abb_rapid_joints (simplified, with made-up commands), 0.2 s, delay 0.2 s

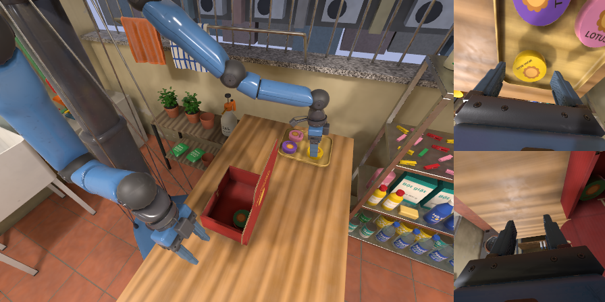R joints 6 -11 125 3 -85 -6, 463 -247 1036, 50 0 -87, 0 100 0, 50. L joints 12 42 41 3 -71 -13, 691 335 951, 21 0 -98, 0 100 0, 83. Torso joints 830. Base. Camera 631 -379 1574, -32 63 -71, 91 41 -5
T_ROB_R: MoveAbsJ [6.4,-10.6,125.2,3.1,-84.9,-5.7], v10, fine, tool0;
T_ROB_R: g_MoveTo 50.3;
T_ROB_L: MoveAbsJ [11.9,41.7,40.8,2.6,-70.9,-12.5], v10, fine, tool0;
T_ROB_L: g_MoveTo 82.7;
Set_torso [830.5];
Set_base [0.0,0.0,0.0];

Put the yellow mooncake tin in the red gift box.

T_ROB_R: MoveAbsJ [6.5,-10.7,125.2,3.1,-84.9,-5.7], v10, fine, tool0;
T_ROB_L: MoveAbsJ [11.9,44.8,31.4,2.7,-64.5,-12.8], v200, fine, tool0;
T_ROB_L: g_MoveTo 57.7;
